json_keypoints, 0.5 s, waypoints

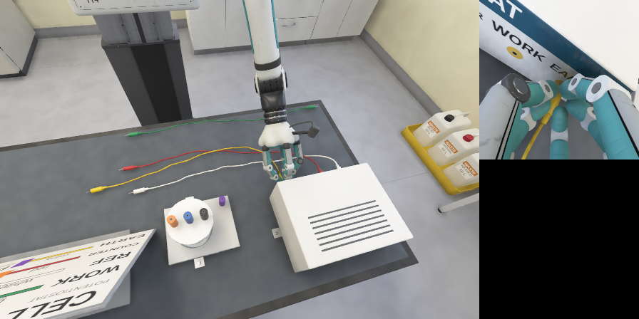R 636 349 912, 77 1 -64, -18 -96 -23, 15, tips 0 -15 147, 14 -5 146, 9 12 147, -9 14 147, -16 -6 147. Base. Camera 853 133 1444, -48 18 -86, 25 97 6
{"arm": {"points": [543.1, 347.6, 988.8, 638.7, 365.6, 916.4, 632.5, 332.1, 908.4], "thumb": [0.0, -15.0, 146.5], "index": [14.0, -4.6, 146.4], "middle": [8.9, 12.1, 146.6], "ring": [-9.5, 13.6, 147.3], "little": [-15.5, -5.5, 147.1]}, "base": [0.0, 0.0, 0.000]}

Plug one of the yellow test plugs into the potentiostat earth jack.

{"arm": {"points": [530.3, 347.8, 973.7, 636.7, 366.1, 918.6, 632.0, 332.6, 909.4], "thumb": [0.0, -14.3, 146.4], "index": [13.8, -4.5, 146.8], "middle": [8.8, 12.1, 146.7], "ring": [-12.2, -10.9, 135.9], "little": [-3.6, 15.4, 136.2]}}
